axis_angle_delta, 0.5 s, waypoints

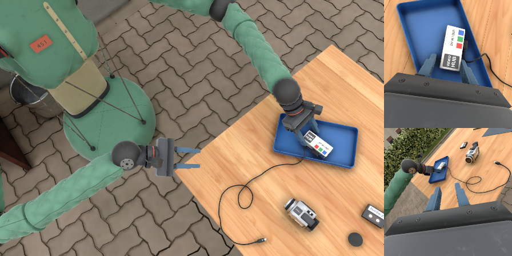R 808 13 190, 65 66 -38, 61 -75 -26, 34. L 1008 363 23, 63 -3 -78, -5 -100 0, 56. Camera 1105 -159 1186, -34 22 -91, 73 67 -11

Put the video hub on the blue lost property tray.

right position: 0.0 0.0 0.0
left position: -2.4 0.1 3.0; gripper: 6.6
